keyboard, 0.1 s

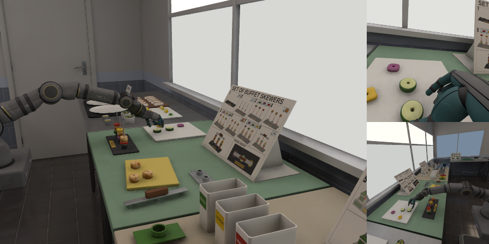R -139 421 1549, 11 82 56, 98 0 -19, 32, tips 13 8 105, 12 71 106, 5 36 62. Base. Camera 473, 0 25 97, 100 1 0

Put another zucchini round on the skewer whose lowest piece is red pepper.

> d1 f6 w3
